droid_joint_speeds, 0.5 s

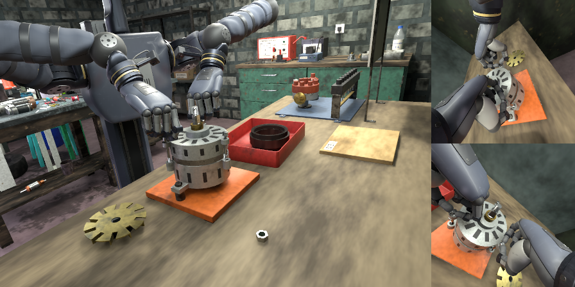R joints 117 44 -111 123 70 -61 70, 497 -111 142, 1 0 -100, 96 29 1, 0, tips 18 37 105, 18 58 108, 7 44 64, -10 41 57, -21 40 52. L joints 116 35 -111 116 93 -42 23, 464 15 142, 0 0 -100, -51 86 0, 0, tips 17 -36 106, 20 -56 108, 6 -44 63, -10 -41 57, -22 -41 52. Torso joints 607. Camera 1002 -344 345, -75 55 -37, 62 78 -9

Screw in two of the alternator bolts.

[0.01, -0.57, 0.02, -0.23, 0.26, -0.98, 1.67, 1.00, 0.000, 0.000, 0.000, 0.000, 0.000, 0.000, 0.000, 0.000, 0.000, 0.000, 0.000, 0.000, 0.000, 0.000, 0.000, -0.84, -0.17, 0.95, -0.70, 0.79, -1.04, -2.29, 1.00, 0.000, 0.000, 0.000, 0.000, 0.000, 0.000, 0.000, 0.000, 0.000, 0.000, 0.000, 0.000, 0.000, 0.000, 0.000, 0.002]
